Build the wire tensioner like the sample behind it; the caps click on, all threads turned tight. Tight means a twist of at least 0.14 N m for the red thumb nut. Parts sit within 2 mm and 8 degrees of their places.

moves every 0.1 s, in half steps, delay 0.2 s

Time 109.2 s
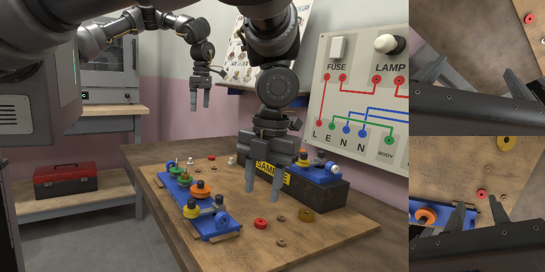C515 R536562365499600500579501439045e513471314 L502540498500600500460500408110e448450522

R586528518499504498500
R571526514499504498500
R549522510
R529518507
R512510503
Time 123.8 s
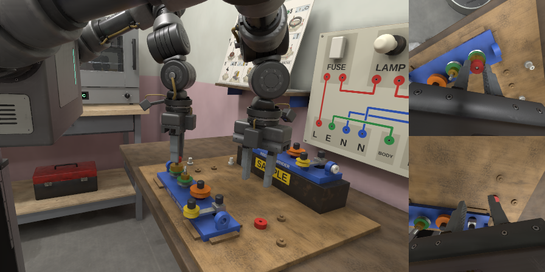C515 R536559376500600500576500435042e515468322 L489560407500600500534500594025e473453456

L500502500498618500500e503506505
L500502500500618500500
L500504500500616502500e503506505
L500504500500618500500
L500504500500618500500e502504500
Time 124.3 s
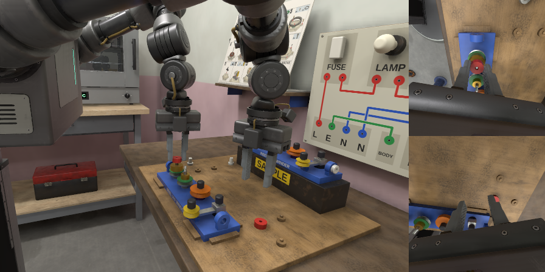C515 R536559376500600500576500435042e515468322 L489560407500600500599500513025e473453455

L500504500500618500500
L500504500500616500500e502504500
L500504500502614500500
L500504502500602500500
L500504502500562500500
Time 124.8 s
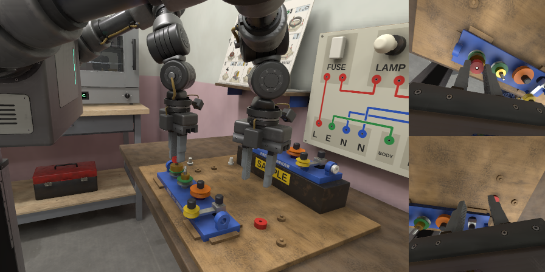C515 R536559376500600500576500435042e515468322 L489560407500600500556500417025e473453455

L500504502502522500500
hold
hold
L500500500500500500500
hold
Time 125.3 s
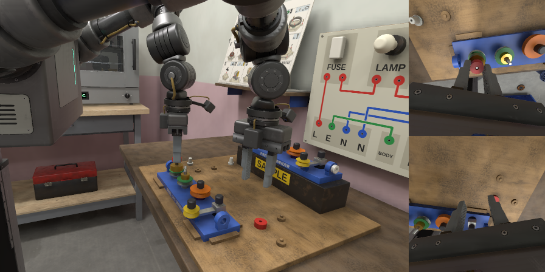C515 R536559376500600500576500435042e515468322 L489561407500600500511500401025e472451454

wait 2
L500502500500454500510
L500502500500408500508
L500504500500388500500
L500502502500386500500
L500500502500384500500
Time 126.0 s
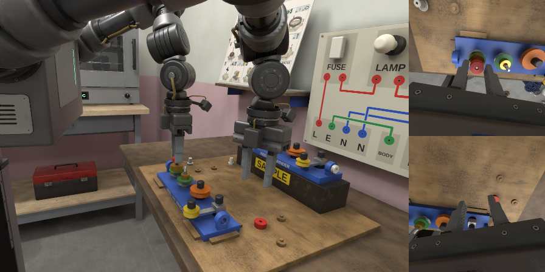C515 R536559376500600500576500435042e515468322 L489561407500600500533500406030e473453456

L500498500500384500500
L500500498500382500500
L500500500500384500500e508520510
L500500502500382500500
L498500500500382500500
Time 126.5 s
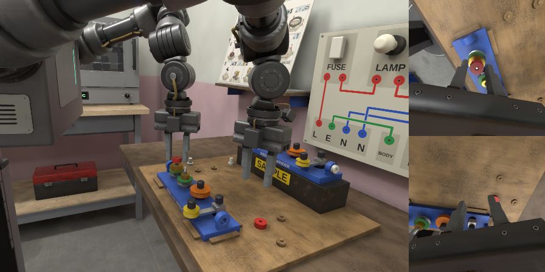C515 R536559376500600500576500435042e515468322 L489561407500600500600500495033e476461460

L500500500500382500500
L500500500500382500500
L500500500500382500500
L500500500500384500500e505518503
L500500500500384500500e500500498
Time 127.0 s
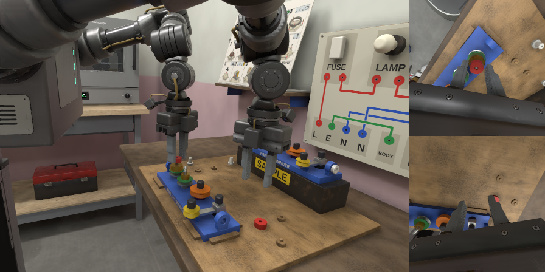C515 R536559376500600500576500435042e515468322 L489561407500600500549500587033e479467463

L498500500500384500500e499494498
L498500500500382500500
L500500500500384500500e500500500
L502500500500384500500
L500500500500384500500e499498496
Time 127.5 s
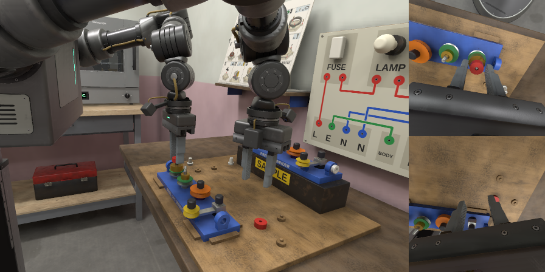C515 R536559376500600500576500435042e515468322 L489561407500600500444500583033e480470464

L498500500500382500500e499494498
L498500501500384500500e500498500
L500500500500384500500e499496498
L500500500500384500500
L500498500500386500500e503512503
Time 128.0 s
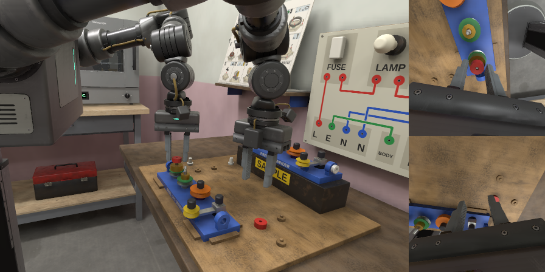C515 R536559376500600500576500435042e515468322 L489561407501600500400501499033e479469464

L500500500500404500467e500496502
L500500502500482500500e493478494
L498500500500566500500
L500498500500606500500
L500498500500618500500e492472492
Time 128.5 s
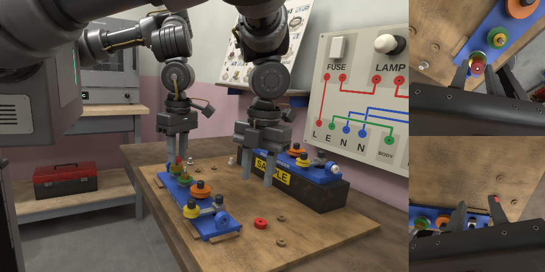C515 R536560376500600500576500435042e515469322 L489561407500600500437500423026e479468463

L500500500500620500500
L500500500500618500500
L500500500500618500500e488472489
L500500500500618500500
L500500500500618500500
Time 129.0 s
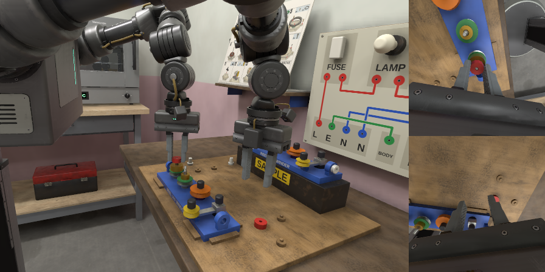C515 R536559376500600500576500435042e515468322 L489561407500600500402500518025e477462461

L500500500500620500500e487474484
L500500500500620500500
L500500500500620500500
L500500500500620500500e498494500
L500500500500618500500
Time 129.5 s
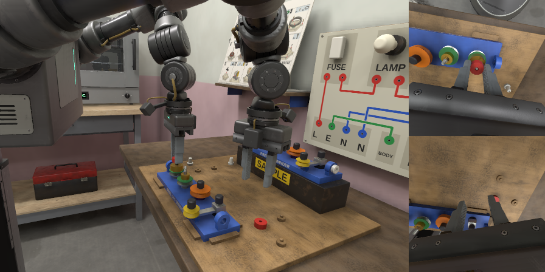C515 R536559376500600500576500435042e515469322 L489561407500600500472500596025e474455456

L500500500500620500500e501500502
L500500500500618500500
L500500500500620500500e501502504
L500500500500618500500
L500500500500620500500e501502504
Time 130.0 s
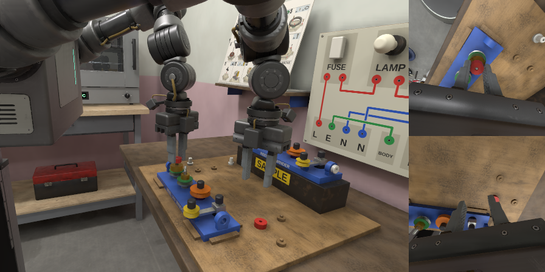C515 R536559376500600500576500435042e515468322 L489561407500600500574500567025e473454455

L500500500500620500500
L500500500500620502500e503504505
L500500500500618500500
L500500500500618500500e501502502
L500500500500618500500
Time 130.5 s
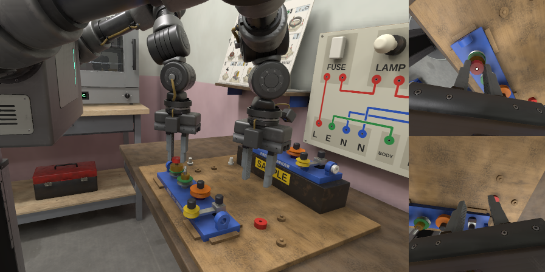C515 R536559376500600500576500435042e515468322 L489561407500600500596500473025e473454455

L500500500500614500500
L500500500500604500500
L500500500500564500500
L500500500500522500500
hold
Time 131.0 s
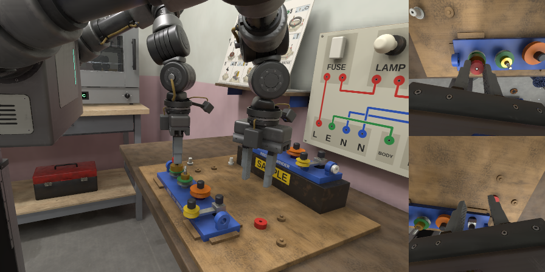C515 R536559376500600500576500435042e515468322 L489561407500600500512500401025e472452454

hold
L500500500500454500510
L500498500500408500509
L500498500500390500500
L500500502500384500500
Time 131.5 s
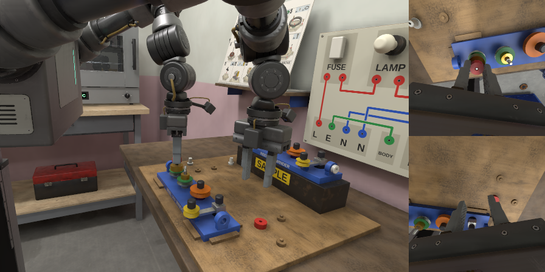C515 R536559376500600500576500435042e515468322 L489561407500600500516500401025e472452454

L500500500500382500500
L500500500500380500500
L500500500500382500500e511522515
L500500500500382500500
L498500500500382500500
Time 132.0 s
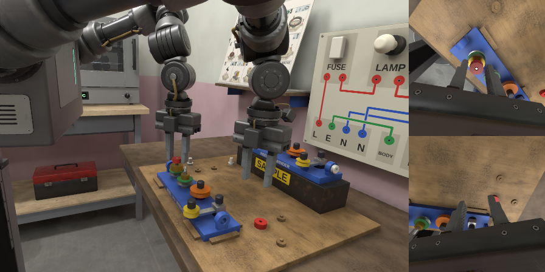C515 R536559376500600500576500435042e515468322 L489561407500600500594500467034e476459459

L498502501500380500500
L500500502500380500500e507520512
L500500500500382500500
L500500498500382500500
L500500500500380500500
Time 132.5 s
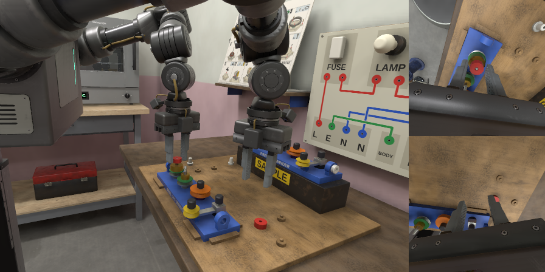C515 R536560376500600500576500435042e515468322 L489561408500600500571501570034e478465462

L500500500500380500500e505518503
L500500500500382500500e499498496
L498500500500382500500
L498498500502382500500e499494498
L500500500500382500500e499494498
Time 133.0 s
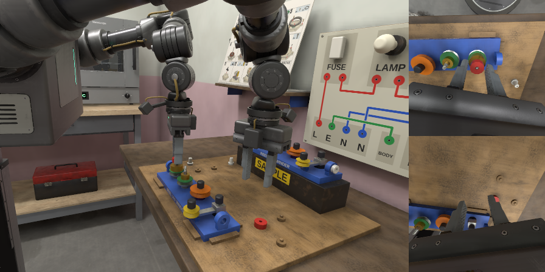C515 R536560376500600500576500435042e515468322 L489561407500600499468501595034e480470464

L500500500500382500500e500500500
L500500502500382500500e500498502
L500500500500382500500
L500500500500382500500e500498500
L500500500500382500500e499494498
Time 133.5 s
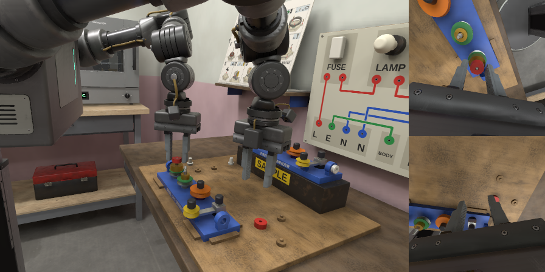C515 R536560376500600500576500435042e515468322 L489561407500600500401500513034e479469464

L498498500500386500500
L498500500500404500467
L500500502500482502500
L502500500500564500500e496484499
L500500500500606500500
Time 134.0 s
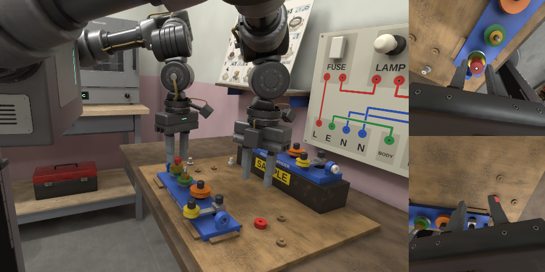C515 R536559376500600500576500435042e515468322 L489561407500600500439501421034e480472464

L500500500500616500500
L500500502500620500500e490470489
L500500502500620500500
L500500500500618500500
L502500500500618500500
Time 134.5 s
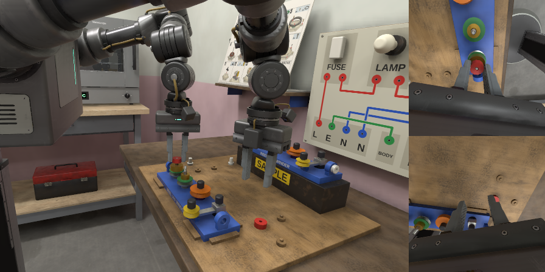C515 R536560376500600500576500435042e515468322 L489561407500600500400500496024e479466462

L502500500500618500500e489472487
L502500500500618500500
L502500500500620498500
L502500500499620498500
L500500500500620500500e487472484
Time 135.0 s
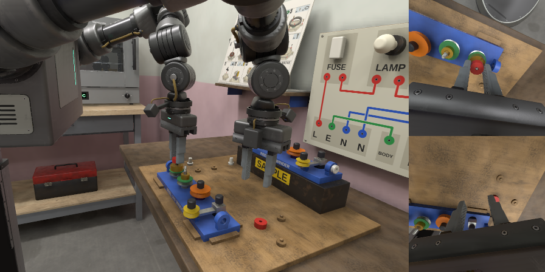C515 R535559376500600500576500435042e515469322 L489561407500600500452500588024e476460459

L500500500500618500500
L500500500500620500500e495490495
L500500500500620500500
L500500500500620500500e501502502
L500500500500618500500
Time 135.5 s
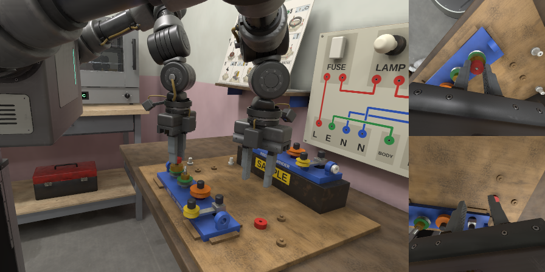C515 R536559376500600500576500435042e515468322 L489561407500600500549500587024e474454456

L500500500500618500500e501502504
L500500500500620500500
L500500500500618500500e501502502
L500500500500620500500
L500500500500620502500e501502502
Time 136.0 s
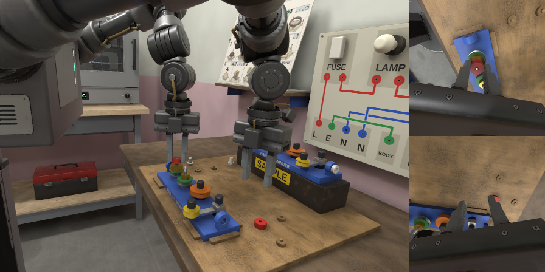C515 R536560376500600500576500435042e515469322 L489561407500600500599500484024e473454455

L500500500500618500500
L500500500500614500500
L500500500500602500500
L500500500500564500500
hold
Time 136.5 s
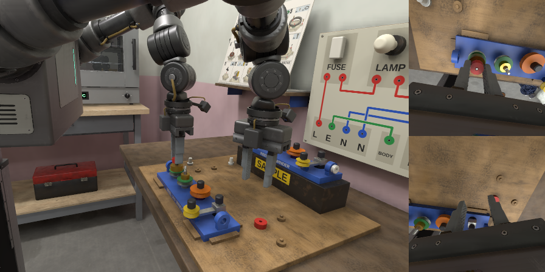C515 R536559376500600500576500435042e515468322 L489561407500600500530500404024e472452454

L500500500500504500500
hold
hold
L500500500500454500510
L500500500500408500509
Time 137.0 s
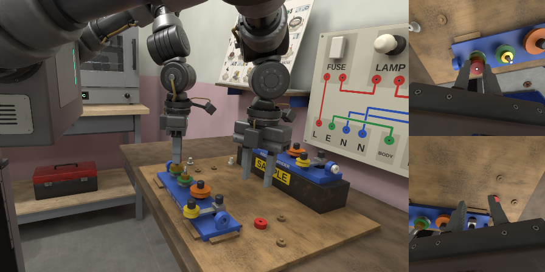C515 R536560376500600500576500435042e515468322 L489561407500600500501500400024e471451453

L500500500500390500500
L500500500500384500500
L500500500500382500500
L500500500500382500500
L500500502500380500500
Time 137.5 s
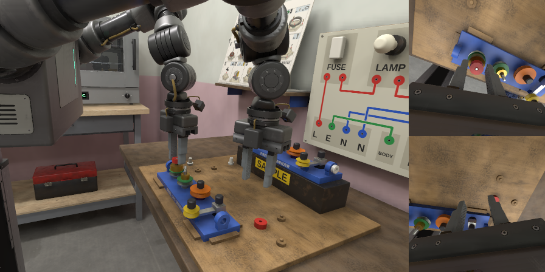C515 R536559376500600500576500435042e515468322 L489561407500600500571500429033e474456457

L498500501500380500500
L500500500500382500500
L500500500500380500500e508520510
L500500500500382500500
L498500500500380500500
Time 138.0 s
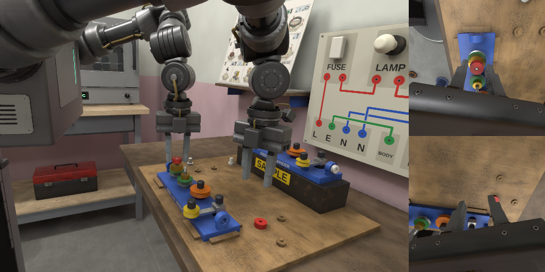C515 R536559376500600500576500435042e515468322 L489561407500600500595500532033e478463461

L498500500500380500500
L500500500502382500500
L500500500502382500500e502508499
L500500500500380500500e499496498
L500500500500380500500
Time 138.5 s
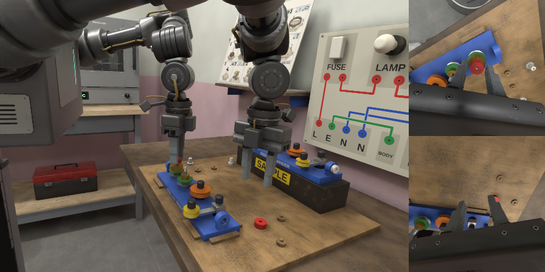C515 R536560376500600500576500435042e515468322 L489561407500600500513500599033e480470464

L500500500500380500500e500498500
L500500500500382500500
L498500501500382500500e498494500
L498500500500382500500e498494500
L500498500500380500500
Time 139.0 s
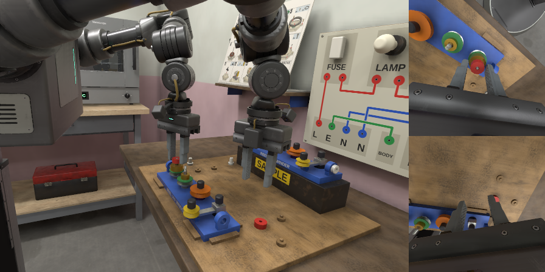C515 R536559376500600500576500435042e515468322 L489561407500600500416500555033e480470464

L500498500500382500500e500498500
L500500502500382500500e499496498
L500500500500384500500
L500500498500404500467e500498500
L500500502500482500500e494476492
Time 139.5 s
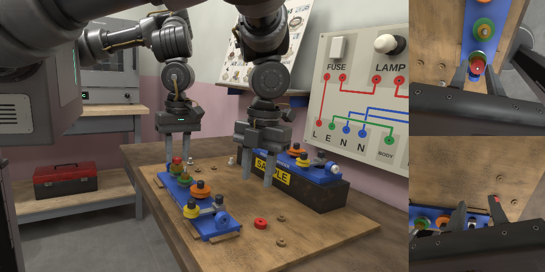C515 R536560376500600500576500435042e515468322 L489561408500600500414501450033e480470463

L498500501500564500500
L498500500500606500500e492476492
L500500502500618500500
L500500502500620500500
L500500502500620500500e489472485
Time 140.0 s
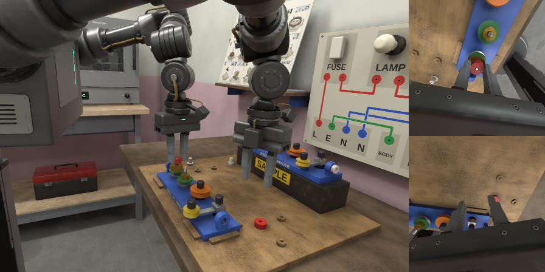C515 R536560376500600500576500435042e515468322 L489561407500600500412500453025e479466462

L500500502500618500500
L501500502500620500500
L501500502500620500500
L501500502500618498500e488474482
L501500502500618498500
